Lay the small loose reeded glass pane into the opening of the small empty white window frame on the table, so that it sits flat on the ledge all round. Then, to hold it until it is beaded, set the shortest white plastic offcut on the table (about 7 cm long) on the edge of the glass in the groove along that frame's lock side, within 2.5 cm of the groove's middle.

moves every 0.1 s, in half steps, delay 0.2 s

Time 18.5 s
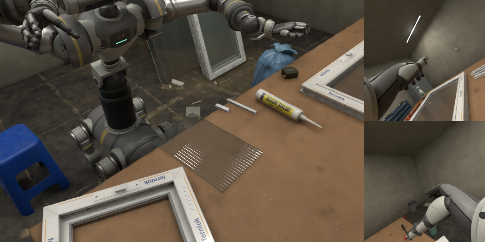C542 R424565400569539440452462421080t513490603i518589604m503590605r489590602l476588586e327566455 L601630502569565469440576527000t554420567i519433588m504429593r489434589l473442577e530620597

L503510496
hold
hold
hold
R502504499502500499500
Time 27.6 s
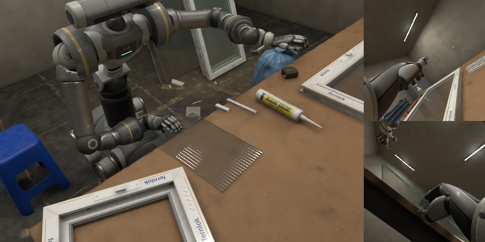C542 R482706470570521432515402485008t513530604i518551605m503551605r489549603l476546592e392698450 L602644501568567470439574528000t554420567i519433588m504429593r489434589l473442577e531640596

Rt500504499l501502500
Rt501510496i500494499m500497499r500498499l500501500
R500498500t503521489i499488496m500493497r501497499l500499499
R502476499t504529482i499483493m500490496r501495498l500497499
R504446498t504528483l500498499
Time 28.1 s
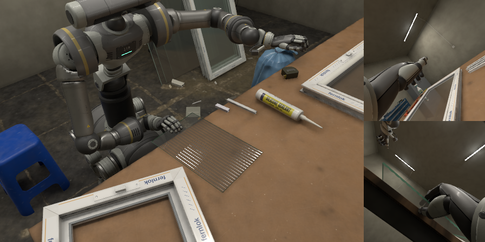C542 R482706470570521432515402485002t513536604i518551605m503551605r489550602l477548592e392698450 L602644501568567470439574528000t554420567i519433588m504429593r489434589l473442577e531640596

R507418492504500503500i500487494m501493497
R511402487508500507500e506484472
R516394483512500510500l501499500e517482473
R521394480513500511500e526484477
R526396475513500511500e535484480
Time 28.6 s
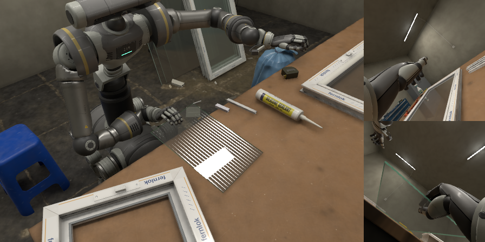C542 R484691468569525432518403482000t513537603i518548604m504548604r490548602l477547591e392696446 L602644501568567470439574528000t554420567i519433588m504429593r489434589l473442577e531640596

R532400470514500513500e547480482
R536402465515500515500e556476482
R539406462515500515500l501496499e565472482
R544412454515500512500e569466482
R548416450515502512500e571458481
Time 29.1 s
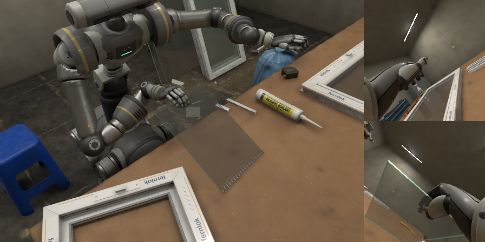C542 R491664461565543437531410470000t513537603i519548604m504548605r490549602l477549592e403691440 L602644501568567470439574528000t554420567i519433588m504429593r489434589l473442577e531640596

R552422448514502513500e567452481
R554428447513500511500e561450482
R553434445511500508500e554452483
R553436445508502507500e551452485
R541436458506502503500t503526485i498486494l501494498e544452488
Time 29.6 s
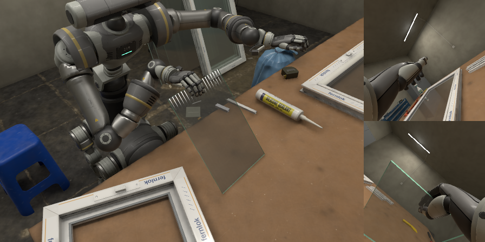C542 R505643448558559444543420459000t513538603i519548604m504548605r490549602l477549592e421679435 L602644501568567470439574528000t554420567i519433588m504429593r489434589l473442577e531640596

R526432475503502501500e538454491 L498498501
R513428486e535456493
R507420492t502527484i498485494m500496498r499500500l501499499e535452493
R503414496e535448493
R500412500e533444494
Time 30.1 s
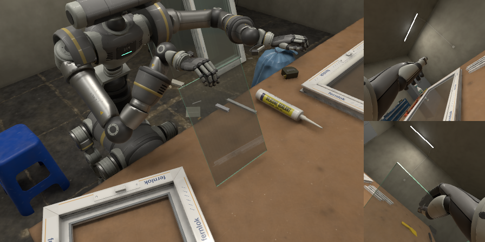C542 R514626438554566447547425454000t514537603i518549604m504547604r490546601l478546591e433666432 L602644501568567470439574528000t554420567i519433588m504429593r489434589l473442577e531640596

R499438503r501498500e522462495
Re507486496
Rl500499500
R498496501
R496494502
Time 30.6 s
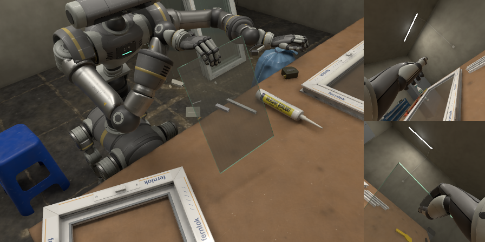C542 R515610438554565447547424454000t514537603i515549604m504547604r490546601l478546591e441655432 L602644501568567470439574528000t554420567i519433588m504429593r489434589l473442577e531640596

R478496484495512496500
R458498459496528497500
R445498447497536499500
R444496448496536502500e482488478
R445496447496536502500t501528483r500498499l500499500e481484476
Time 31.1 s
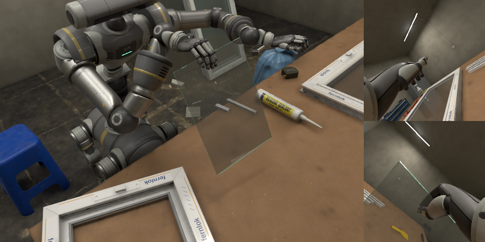C542 R511610433549565442542424450000t515536604i515548604m504547604r490545601l477547591e439655430 L602644501568567470439574528000t554420567i519433588m504429593r489434589l473442577e531640596

R445496447497538499500e479486477
R445496447497538499500e483494484
R447496446498536501500e493514504
R447498446496536502500e502530517
R448500448496538502500e502530517
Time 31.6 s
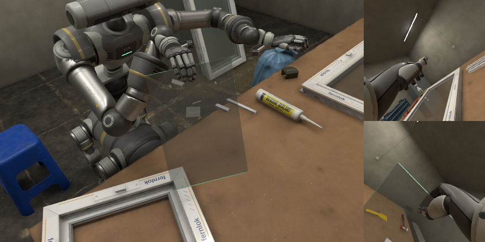C542 R495610418525566429523425439000t514536603i515548604m504547604r490545601l477546592e435653425 L602644501568567470439574528000t554420567i519433588m504429593r489434589l473442577e531640596

R447498446496538502500e498520510
R447496446496536502500e492512502
R445496447496536502500e489506497
R447496446497538504500t500528484i502486494m500497499l499499499e487504493
R448496444497538504500e485500490
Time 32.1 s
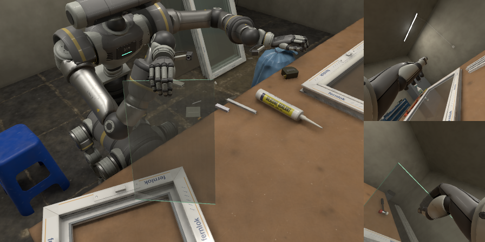C542 R480610402498567425503425433000t514536603i515548604m504547604r490545601l477546592e434659428 L602644501568567470439574528000t554420567i519433588m504429593r489434589l473442577e531640596

R446496445497536504500e483498484
R446496445496536502500i499488495r500498499l500498500e480496483
R449496445496536502500e480492483
R449496445497536504500e480490483
R449500445497536504500e480492483
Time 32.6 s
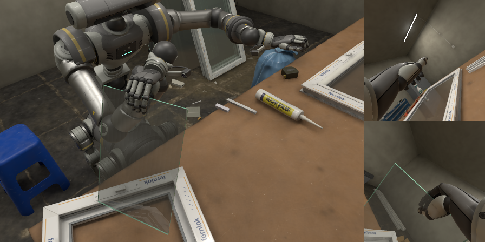C542 R465611386471567431481426436000t514535604i519548604m504546604r490545601l476547591e431659425 L602644501568567470439574528000t554420567i519433588m504429593r489434589l473442577e531640596

R453506450497530504500m500498499l501499500e487504493
R457512457497524504500e492514502
R464518465497520504500
R467520467497516504500
R477512478497510504500
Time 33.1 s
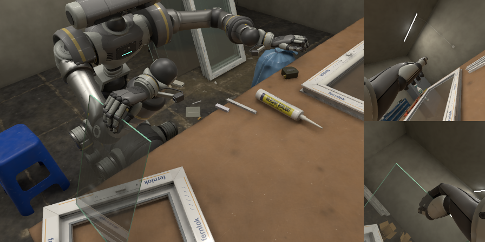C542 R451613372451566443464425444000t514535604i518548604m504547604r490545601l477546592e427658423 L602644501568567470439574528000t554420567i519433588m504429593r489434589l473442577e531640596

R492502493
R501496502497500504500t499529484l502499499
hold
R499496503498500505500
R490506498496500502500e494514505
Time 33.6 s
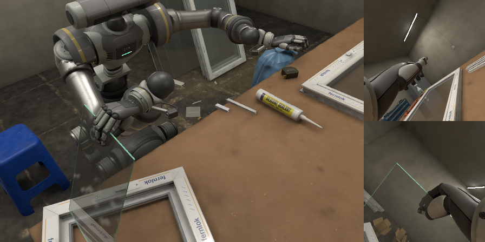C542 R446616367446566447460425447000t514535604i518548604m504546604r490545601l477546592e424660422 L602644501568567470439574528000t554420567i519433588m504429593r489434589l473442577e531640596

R476518492493502499500e491530514
R476530492e487536514
R486536494496502502500
R489526483497512504500
R484512465497524504500
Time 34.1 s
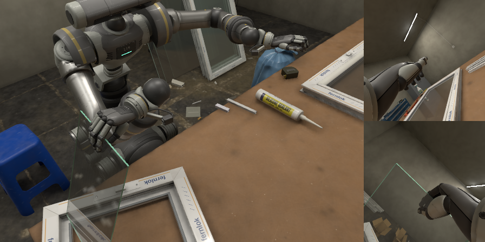C542 R442621366446565446459424449000t513535604i518548604m504547604r490545601l478547591e423665425 L602644501568567470439574528000t554420567i519433588m504429593r489434589l473442577e531640596

R480500454498532501500
R479500452499534503500
R482500457497530504500
R484504465497524504500
R498510483498512501500
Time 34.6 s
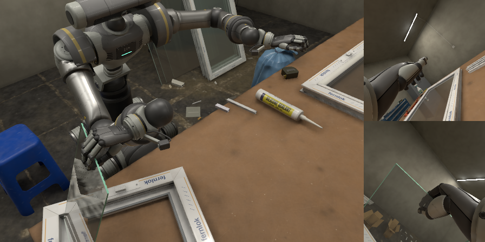C542 R437626356436565459449424459000t513535604i518548604m504547604r490545601l477547591e424660422 L602644501568567470439574528000t554420567i519433588m504429593r489434589l473442577e531640596

R519516501500498500500
R540526515500488500500
R550534519499484498500
R559544521500482496500t499526484i499486494r500497498l500499499
R565552525500480496500t499526485m500496498l499500500
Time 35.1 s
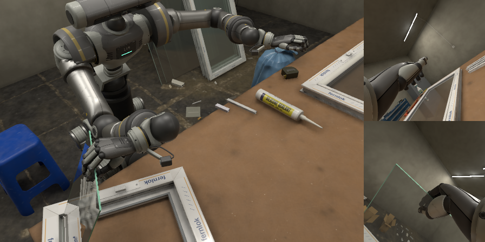C542 R439630353434565464446424463000t513537604i518549605m504547605r490545601l478546591e427657423 L602644501568567470439574528000t554420567i519433588m504429593r489434589l473442577e531640596

R566560527500478496500
R562566524501478493500
R557570522501478493500i499484493m500497499r500499500
R551570521502480495500
R532548513501486497500
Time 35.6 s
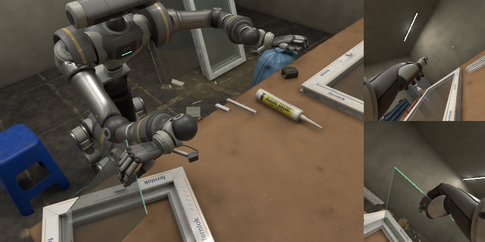C542 R457645359445568452450427454000t513537603i517550605m503547604r490543600l477546591e432666431 L602644501568567470439574528000t554420567i519433588m504429593r489434589l473442577e531640596

R512518505501494497500
Rt498527484i501484493r500500501
hold
R499502498501500497500t499523487i501486494
R507516496501498497500t499510496i500494498m500499500
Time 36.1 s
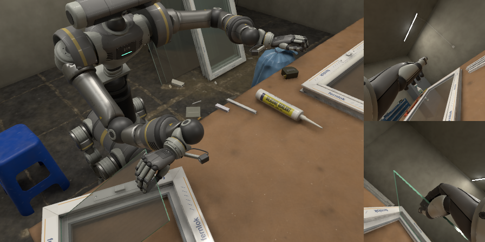C542 R465656362452570447453428448000t512537604i516549604m503547604r490543600l477546591e433671436 L602644501568567470439574528000t554420567i519433588m504429593r489434589l473442577e531640596

R516532496t500501500i499500500m500501500r500500499
R521542498t499500500i498501500r500501499l500501500
R521546501502498499500i499502500m500502500l500502500
R520550503t500501499i499502500m500502500r500502500
R518550504t500501499i500503500m500503500r500503500l500503500e504498503
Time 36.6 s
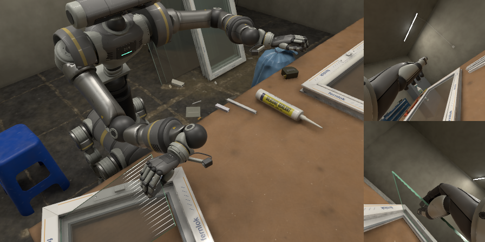C542 R468662361453570447453429448002t513533605i517549604m503547604r490543600l477546591e435671438 L602644501568567470439574528000t554420567i519433588m504429593r489434589l473442577e531640596

R518548504t500495499i500507501m500507501r500508501l500507500e500494496
R515544503t499488499i501512501m500511501r500512502l500510501e504494498
R514542506t500483499i501515501m500514501r500511502l500510501e507496501
R514538506t500481498i501513500m500513500r500513501l499513500e506494499
R511532503t500481498i501511500m500511500r500513501l500513500e504492495
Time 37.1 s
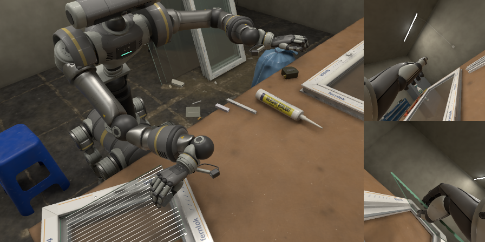C542 R473675362453570447453429447016t513527604i516557605m503554605r490551601l477553591e436671439 L602644501568567470439574528000t554420567i519433588m504429593r489434589l473442577e531640596

R507528501t499487498i501505500m500506500e504492498
R502524499t499493499m500502500r500506500e504494500
R502522499t498501500i500498500l500502500e504496498
R501518497t498505501e503496496
R501514497t498507501i500497500e501496497
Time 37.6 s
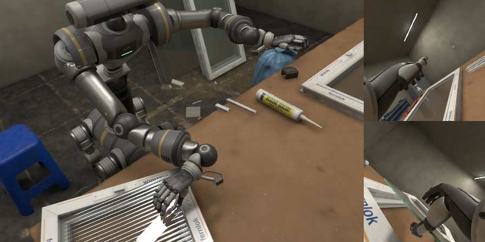C542 R476685363453571447453429448057t514500602i518572606m503569605r490567602l477569592e438669439 L602644501568567470439574528000t554420567i519433588m504429593r489434589l473442577e531640596

R507506501t498509500e508488498
R516498505t498508500i500498500e519480501
R523494506t498507500e524474503
R524492508t498506500e525474505
R523494509t499506500e523474506
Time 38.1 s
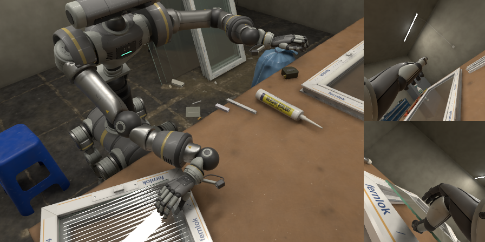C542 R478688363453571447453429447049t513507603i518569606m503569605r490568602l477570592e440666439 L602644501568567470439574528000t554420567i519433588m504429593r489434589l473442577e531640596

R520492508t499507500e522476504
R517492507t500508500e520478503
R516494505t501502501
R516486505t501498501
R519476506t501496501
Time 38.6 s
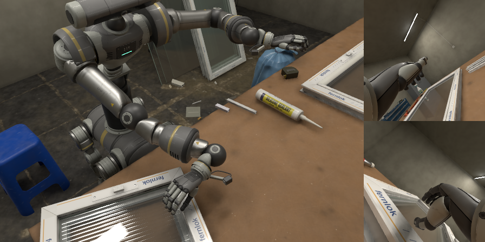C542 R483686365453571447453429447042t511514603i517568606m503569605r490568602l477570592e446659440 L602644501568567470439574528000t554420567i519433588m504429593r489434589l473442577e531640596

R524460508e522458502
R527444508e523452501
R519456506e514466502
Re507486501
R500500500
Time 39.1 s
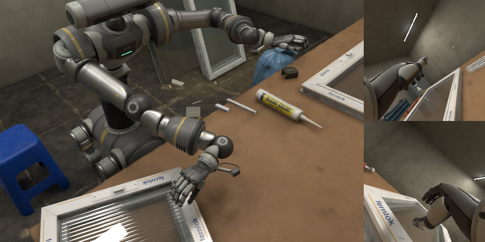C542 R489678367453571447453429447045t512511604i517568606m503569605r490568602l477570592e452650442 L602644501568567470439574528000t554420567i519433588m504429593r489434589l473442577e531640596

hold
hold
hold
Rt500498500i500502500m500497499
Rt500493501i498509501m500484493r500491497l501497500
